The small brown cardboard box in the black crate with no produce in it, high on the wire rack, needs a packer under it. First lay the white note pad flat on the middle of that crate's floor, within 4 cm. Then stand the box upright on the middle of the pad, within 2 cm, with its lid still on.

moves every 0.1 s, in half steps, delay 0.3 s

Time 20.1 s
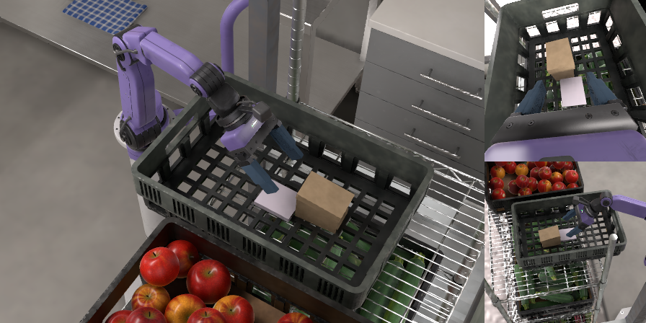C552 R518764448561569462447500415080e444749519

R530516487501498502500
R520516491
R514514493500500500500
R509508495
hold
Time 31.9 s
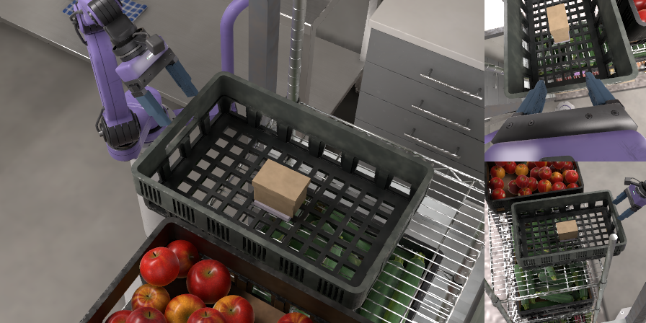C552 R466751479552578466446500416077e418751546

R500524500
R500508500
hold
hold
R507498495
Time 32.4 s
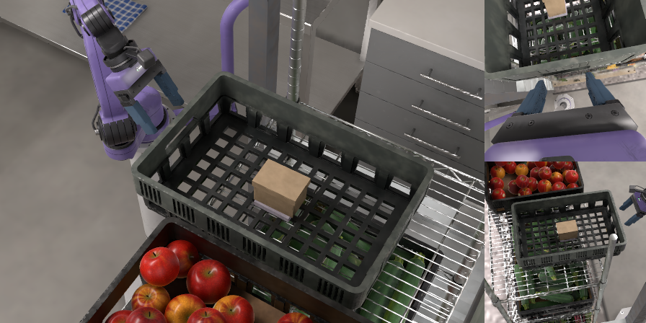C552 R460764483549582469446500416077e415754555

R514496491
R515496488
R515498488
R521500486
R528500484
R537500478
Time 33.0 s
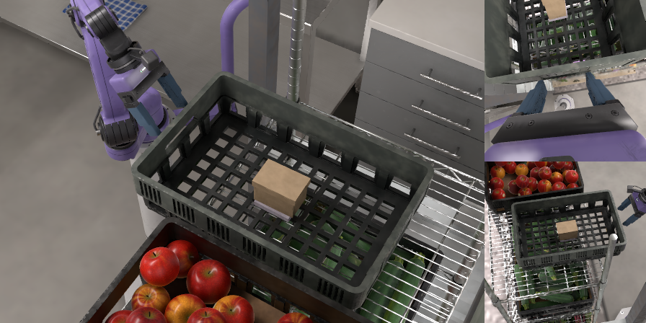C552 R462763482548582469446500416077e416753553

R543500472
R546500469
R548500468
R550500467
R551500469
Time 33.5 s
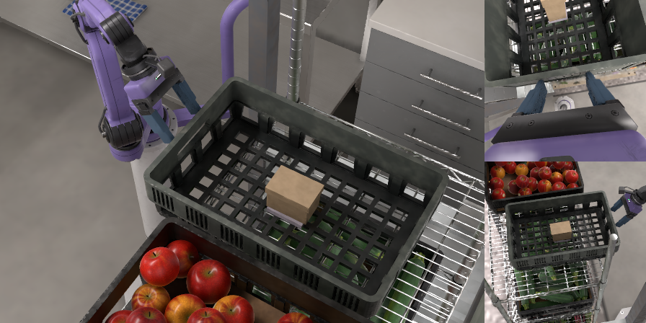C552 R470763476548582469446500416077e419752546

R549500470
R546500469
R545500471
R540500475
R531500480
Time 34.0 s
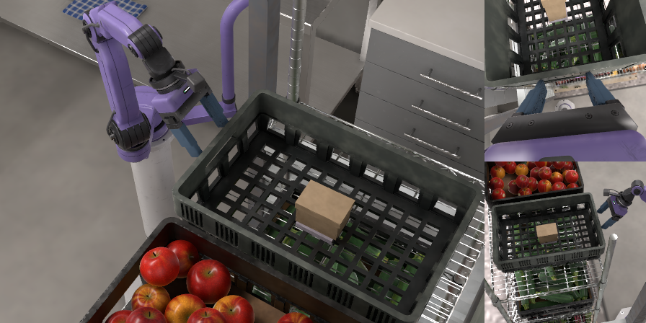C552 R484763468548582469446500416077e426750536

R521500486
R512500492
hold
hold
hold
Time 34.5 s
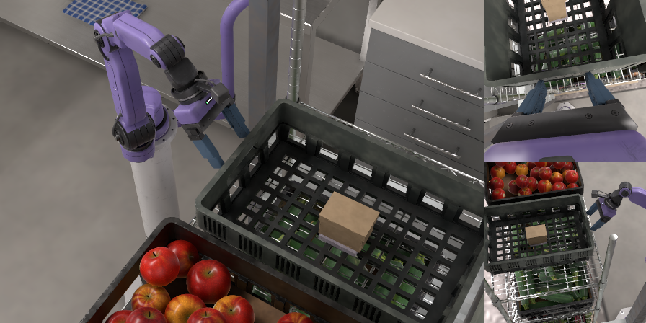C552 R493763462548582469446500416077e433749529

R484500510500500500518
R467496520
R450490533e464502530
R441486538
R440482540
R445480536
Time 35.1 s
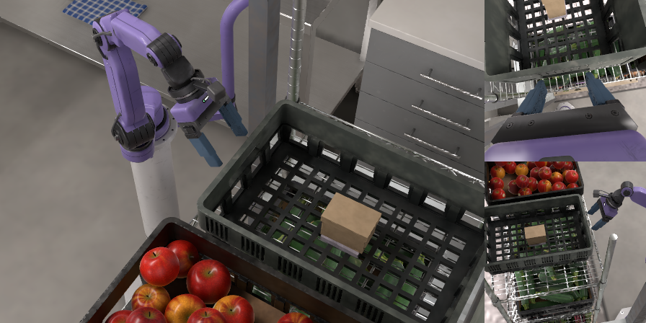C552 R490762464548582469446500416088e431749531

R457482528501500502500
R471488519
R484494510
hold
hold
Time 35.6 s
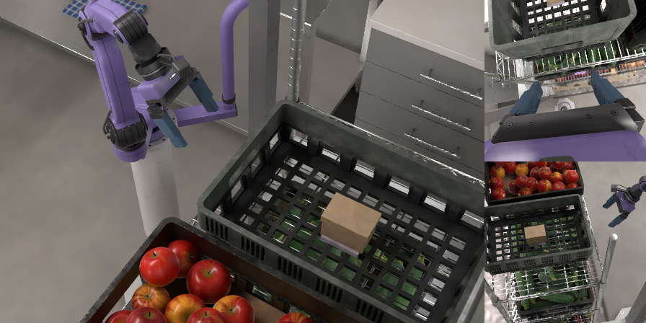C552 R476758473548582469446500416094e423750540

hold
hold
hold
hold
hold
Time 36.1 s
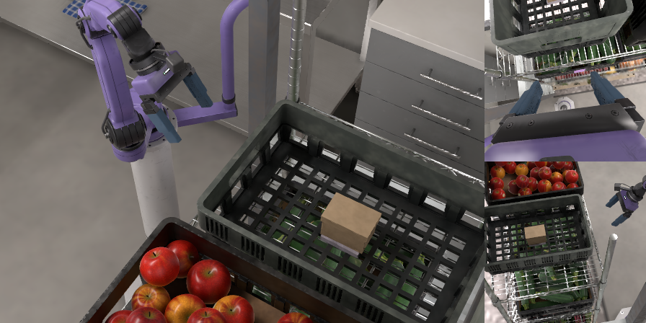C552 R474757474548582469446500416094e422750541

hold
hold
hold
hold
hold
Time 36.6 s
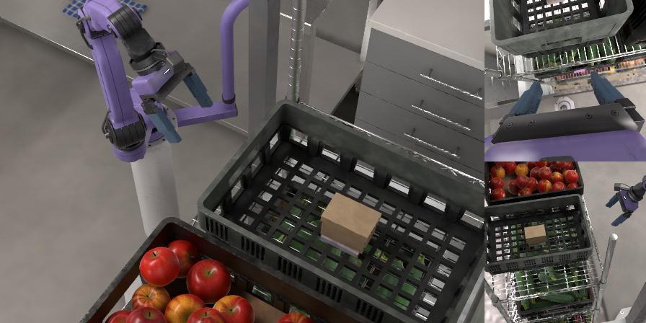C552 R474757474548582469446500416094e422750541

done
